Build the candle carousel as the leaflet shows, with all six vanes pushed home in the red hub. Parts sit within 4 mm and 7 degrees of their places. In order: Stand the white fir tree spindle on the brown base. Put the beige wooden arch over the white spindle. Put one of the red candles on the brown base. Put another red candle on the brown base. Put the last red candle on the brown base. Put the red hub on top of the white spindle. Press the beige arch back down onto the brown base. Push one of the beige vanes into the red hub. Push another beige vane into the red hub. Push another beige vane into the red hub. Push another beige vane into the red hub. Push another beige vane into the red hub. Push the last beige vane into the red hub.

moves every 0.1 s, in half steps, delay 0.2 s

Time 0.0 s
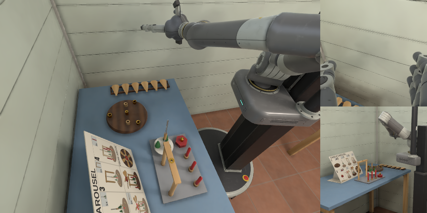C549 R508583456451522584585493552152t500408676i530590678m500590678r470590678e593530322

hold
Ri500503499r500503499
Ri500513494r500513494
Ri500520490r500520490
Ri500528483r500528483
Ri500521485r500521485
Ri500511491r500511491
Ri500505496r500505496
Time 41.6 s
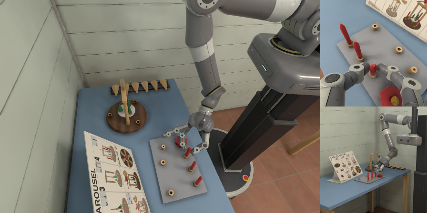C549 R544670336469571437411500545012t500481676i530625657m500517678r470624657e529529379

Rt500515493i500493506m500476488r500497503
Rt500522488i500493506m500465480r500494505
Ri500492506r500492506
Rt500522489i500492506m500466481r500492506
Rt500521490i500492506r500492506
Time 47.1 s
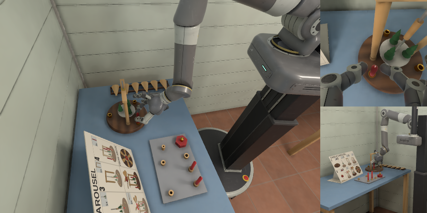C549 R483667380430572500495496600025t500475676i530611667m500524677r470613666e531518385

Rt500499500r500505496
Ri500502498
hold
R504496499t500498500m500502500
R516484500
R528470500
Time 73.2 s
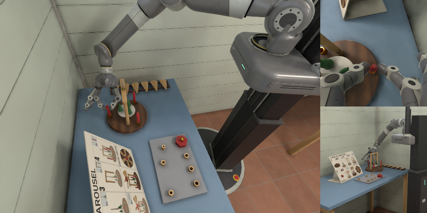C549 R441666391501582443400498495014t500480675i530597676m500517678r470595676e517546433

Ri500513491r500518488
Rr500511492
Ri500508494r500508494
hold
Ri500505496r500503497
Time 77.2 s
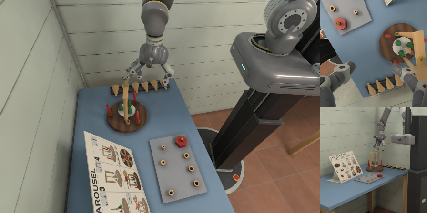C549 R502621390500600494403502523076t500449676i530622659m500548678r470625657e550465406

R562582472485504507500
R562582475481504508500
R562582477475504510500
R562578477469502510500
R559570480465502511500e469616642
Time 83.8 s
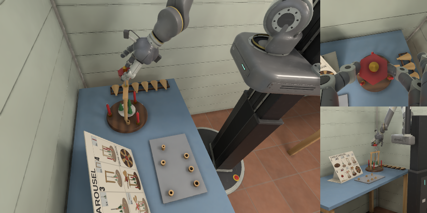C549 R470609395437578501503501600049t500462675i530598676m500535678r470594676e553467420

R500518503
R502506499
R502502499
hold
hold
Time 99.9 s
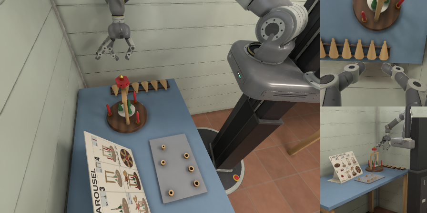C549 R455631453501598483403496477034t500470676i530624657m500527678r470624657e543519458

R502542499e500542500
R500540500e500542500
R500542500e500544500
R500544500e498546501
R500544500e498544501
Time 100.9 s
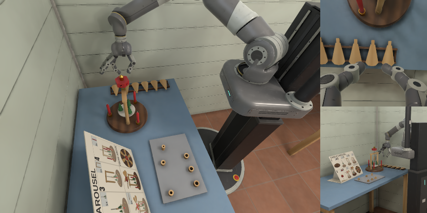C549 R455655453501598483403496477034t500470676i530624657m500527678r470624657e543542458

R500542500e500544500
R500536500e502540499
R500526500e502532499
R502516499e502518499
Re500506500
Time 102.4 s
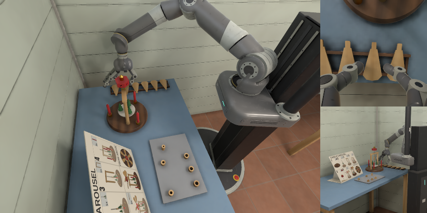C549 R455679451501598482403497477041t500467676i530624657m500531678r470624657e541562458

hold
hold
R500510497
R501518494
R500522497
R500522500501500502500
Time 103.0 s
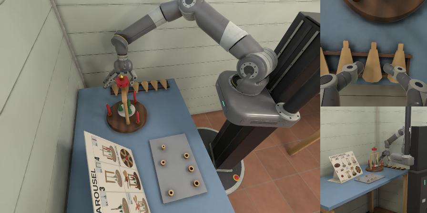C549 R455681451501598482403497477041t500466676i530624657m500531678r470624657e540563459

R502520499
R500518497
R500512500
hold
hold
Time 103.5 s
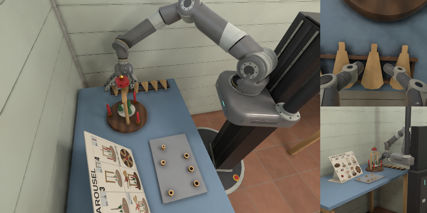C549 R455686451501598482403496477041t500466676i530624657m500531678r470624657e539566459

Rt500505500m500494500
hold
Rm500494500
Rt500505500m500494500
Rt500501500m500498499
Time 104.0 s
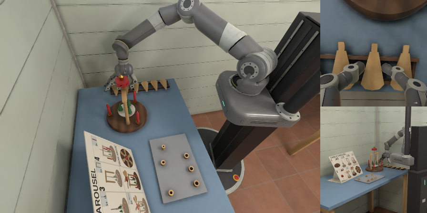C549 R455687451501598483403497477034t500470676i530624657m500527678r470624657e539566459

Rt500503499i500498502m500494498r500498502
Rt500505498i500494505m500492497r500493506
Ri500493506r500493506
Ri500492506r500492506
Ri500492506r500492506
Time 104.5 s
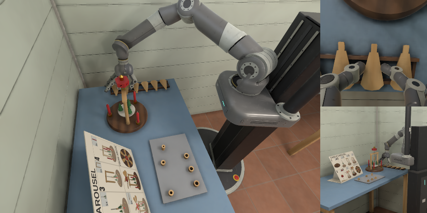C549 R455687451501598483403497477030t500471676i530621660m500525678r470621660e539566459

Ri500492506r500492506
Ri500492505r500492505
Ri500492505r500492505
R500492500i500492505r500493504
R500476500i500493504r500493504e508490504
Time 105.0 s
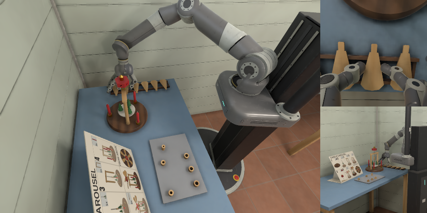C549 R455687451501598483403497477030t500471675i530609669m500525678r470608669e539567459

R506456498502504499500e514472501
R513438494503510497500
R522430489506520495500
R533436486509528492500
R537444482512532493500
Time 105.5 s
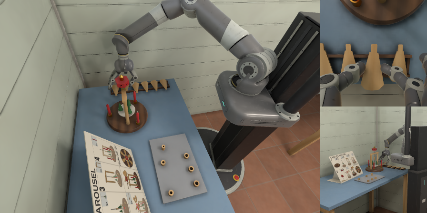C549 R457676450501599484402498482030t500471675i530601673m500525678r470601673e542560458

R539450481512534493500
R543456480514534491500
R545460479515534493500
R545462476513536494500e522442464
R546464475512536495500
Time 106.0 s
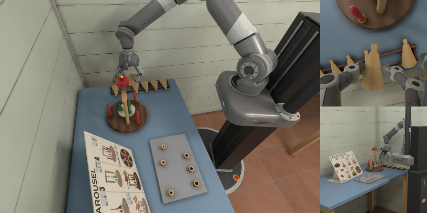C549 R468662445504600496401504514030t500471675i530601673m500525678r470601673e548540450

R545466473513534497500
R547468469515534496500
R550470469516534497500
R547472469514534499500
R547474466514534499500
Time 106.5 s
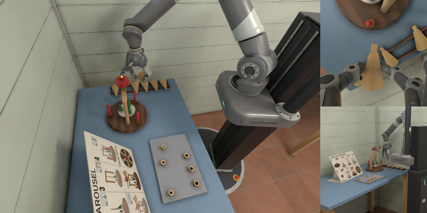C549 R481652438507600507412502547030t500471675i530601673m500525678r470601673e554524438

R546476465516534500500
R546476462517534502500
R545476460515534503500e523472455
R542478457515534503500
R542480457515534503500
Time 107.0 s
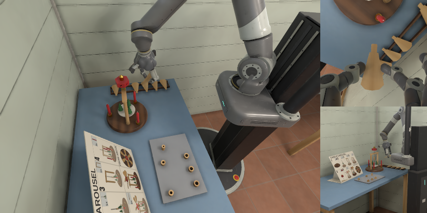C549 R494645429509598519432492573030t500471675i530601673m500525678r470601673e560512423

R539480453517534504500
R536480449517534504500
R532482448515532506500
R528482446516532507500
R524482444518532509500
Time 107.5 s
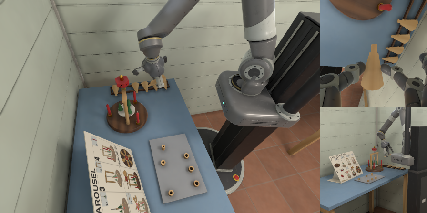C549 R505640416513594531460477588030t500471675i530601673m500525678r470601673e566506410

R517482442518532509500
R510482440518532509500
R503482438516532510500
R496482439517530512500
R490482441517530512500e467514478
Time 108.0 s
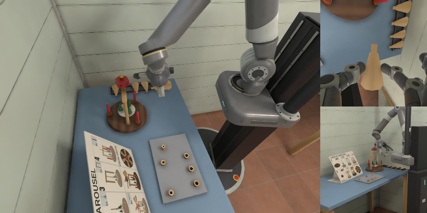C549 R510634400515590542491459591030t500471675i530601673m500525678r470601673e566504400

R478482443517530512500
R471482446519530513500
R464482450518528516500
R456482456518528516500
R443482469517526514500
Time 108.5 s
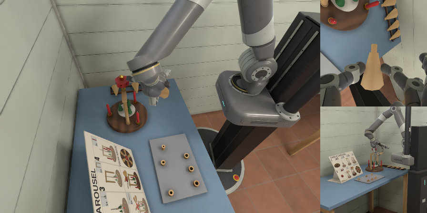C549 R505629385518584552523445581030t500471675i530601673m500525678r470601673e557508392

R426482483515522511500
R426486499510514510500
R440494516
R458498522501500502500
R476498518
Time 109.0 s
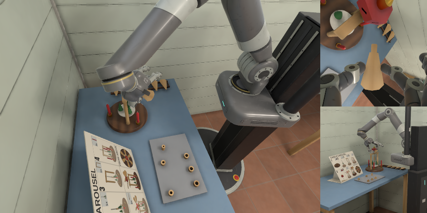C549 R488624380520578559544439566030t500471675i530601673m500525678r470601673e545517384

R489500509
hold
R500500500
hold
hold
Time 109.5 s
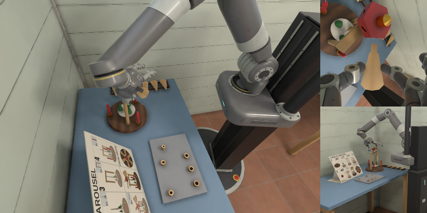C549 R483624383520578559544439566030t500471675i530601673m500525678r470601673e543519385

R497500503
R491500505
R491500505
R494498505
R494498505
R494500505
R495500504
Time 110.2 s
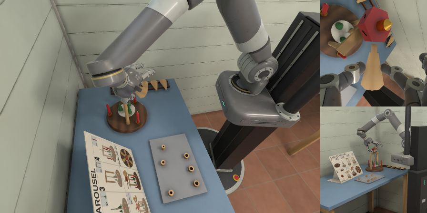C549 R481624383520578559544439566030t500471675i530601673m500525678r470601673e542520385

R495500504
R495500504
R495500504
Re495504507
R500500500
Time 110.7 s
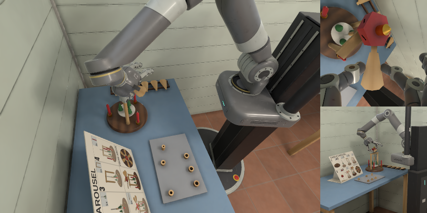C549 R480624385519578559544439566030t500471675i530601673m500525678r470601673e541520385

hold
hold
R495500504
R489500509
R489500509500498500500
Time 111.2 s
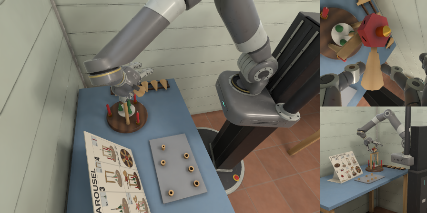C549 R479624385519578559544439566030t500471675i530601673m500525678r470601673e541521386

R494500508500494500500
R502498509500484500500
R507498512500476500500
R513500515500470500500
R512500518500466500500
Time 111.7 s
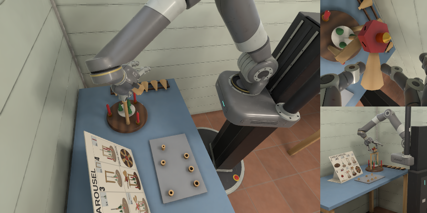C549 R478624387515578560538439570030t500471675i530601673m500525678r470601673e541520387

R511498520500464500500
R508498519498464501500
R507498521498464501500
R507500521500464500500
R507500521500464500500
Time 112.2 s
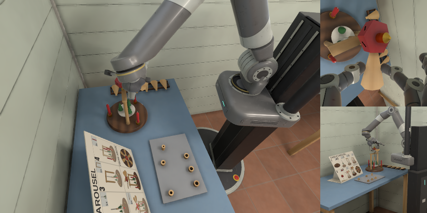C549 R480624393494578562513439578030t500471675i530601673m500525678r470601673e552512390

R502498522500464500500
R501498523499464498500
R501500523499464498500
R499500521498464501500
R498498520498466501500
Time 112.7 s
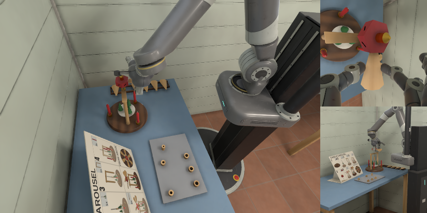C549 R480624398474579556485439578030t500471675i530601673m500525678r470601673e564505393

R498498517500470500500
R496500514500476500500
R496500508500486500500
R499498506498494501500
hold
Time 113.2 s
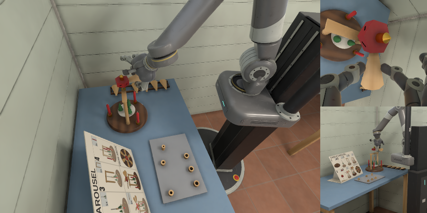C549 R479624403459579546464440571030t500471675i530601673m500525678r470601673e574501395

R500500500
R500500500500500500500
hold
R500500500
hold
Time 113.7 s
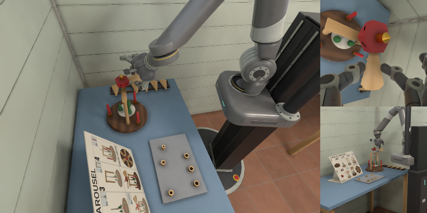C549 R479624403458579545463440571030t500471675i530601673m500525678r470601673e575501395

Rt500504499m500494498
Rt500501500m500498500
Rt500499500m500501500
Rt500498500m500502500
Rt500496500m500503500
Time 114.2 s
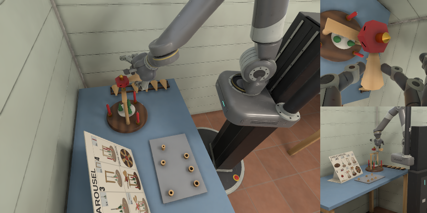C549 R479624403458579545463440571031t500471676i530601673m500525678r470601673e575501395

Rt500495500m500504500
Ri500512493m500506500r500512493
Rt500498500i500515490r500516490
Ri500516489r500516489
Ri500512491r500513490
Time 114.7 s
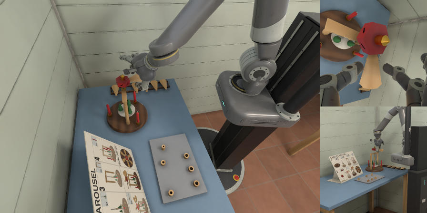C549 R479624403458579545463440571042t500466676i530607670m500531678r470607670e575501395

R502498499t500498500i500509493m500502500r500509493
R509482492r500506495
R517464483i500504497
R516448479500498500500
R506438482500494497500
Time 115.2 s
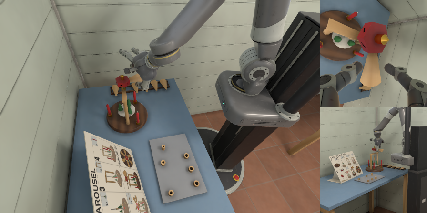C549 R480621402458579545463440571046t500464676i530623658m500534678r470624658e577500395

R483432504496486493500
R461432525495478488500
R440450547493472485500
R430476563492468484500
R429506571493466485500
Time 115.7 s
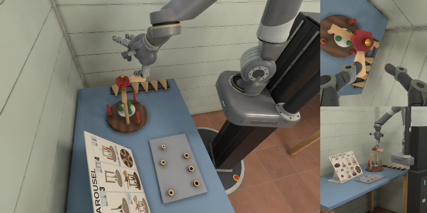C549 R477604402458582538450444566047t500464676i530625657m500534678r470624657e589497393

R436528574491466486500e440520560
R444544570491466486500
R448556569491466486500
R453566562493466485500
R458572558493466485500
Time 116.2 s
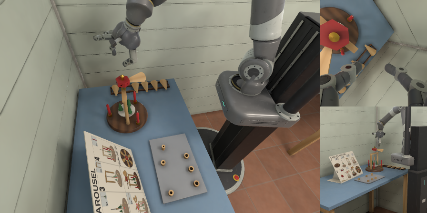C549 R459610420462591518424458550047t500464676i530625657m500534678r470624657e576501406

R461578556491466486500
R465580555491466486500
R467582548491466486500
R469584544493468485500e442588577
R470588543493468485500e441594567
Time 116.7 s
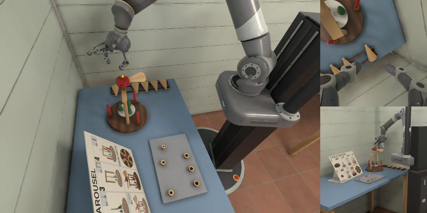C549 R448630436473596500407474524047t500464676i530625657m500534678r470624657e557517429

R472590541491466486500e441600551
R474592534493466488500e441604538
R477594529494468487500e442608527
R482596522494470487500
R485598520495472488500
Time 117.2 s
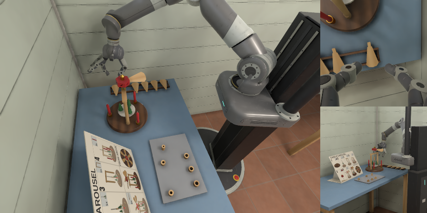C549 R441655446490599487401489495047t500464676i530625657m500534678r470624657e540544445

R489588512496482493500
R494572505500492497500
R498544501500496500500
R500520500
R500506500
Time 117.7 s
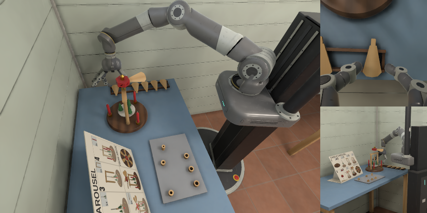C549 R439678450501598482403497477047t500464676i530625657m500534678r470624657e527570446

hold
R500500500
hold
R500500500
R500512500
R501524502
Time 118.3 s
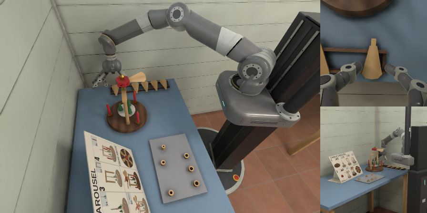C549 R439680450501598482403496477047t500464676i530625657m500534678r470624657e527572446

R504524502
R507514502
R513506503
R517502504
R519500505
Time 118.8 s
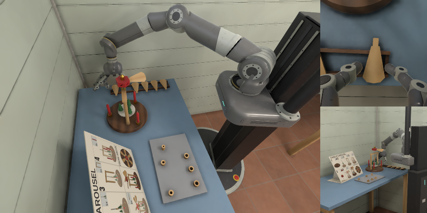C549 R440685450501598482403496477047t500464676i530625657m500534678r470624657e527574447

R519500505
R513508503
R507512502
R503510500
hold
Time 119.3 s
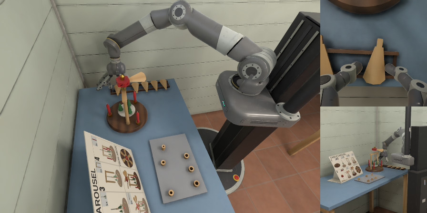C549 R444686451501598482403496477047t500464676i530625657m500534678r470624657e530571449

hold
Rt500504500m500495500
Rt500505500m500494500
hold
Rt500504500m500494500
Rt500504500m500494500
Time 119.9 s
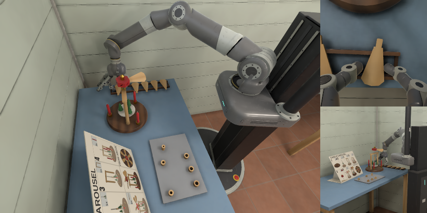C549 R444687451501598482403496477041t500466676i530625657m500531678r470624657e529571450

Rt500501500m500498499
Rt500503499i500497503m500495498r500497502
Rt500504499i500493506m500493498r500493506
Rt500505499i500493506r500492506
Ri500492506m500493498r500492506
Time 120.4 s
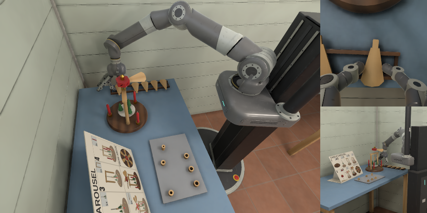C549 R444687451501598482403496477036t500469676i530625657m500528678r470624658e529571450

Ri500492506m500493498r500492506
Ri500492506r500492505
Ri500492505r500492505
R500498500i500494504r500492505
R500484500i500495503r500494504
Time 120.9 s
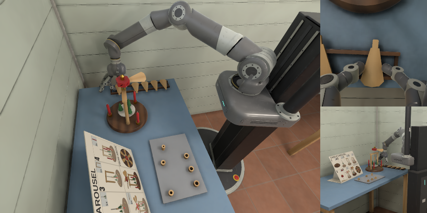C549 R444687451501598482403496477034t500469676i530613667m500527678r470611667e529571450

R501466502502502499500i500495503r500494504
R508446501504506499500e514458501
R517432496505512496500
R529426494506522495500
R536428491511530494500i500498501r500499500
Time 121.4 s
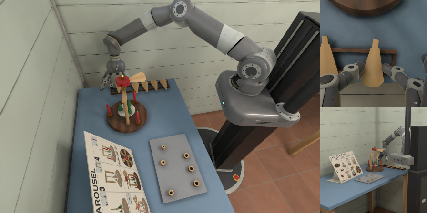C549 R445680451501599483402497479034t500469676i530604672m500527678r470602673e531566450

R544438490512534493500
R545444489512534493500
R548452486512534493500
R548454483512534495500
R552456481512534495500
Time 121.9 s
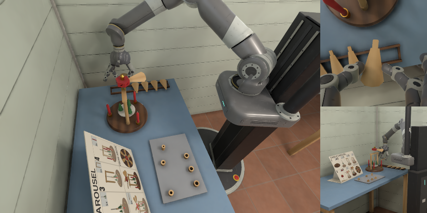C549 R455662449502600492400502506034t500469676i530602673m500527678r470600674e539544444

R554458481513534497500
R555464478513536497500e533444462
R555466475513536497500
R556468474513534497500
R555470470513534500500
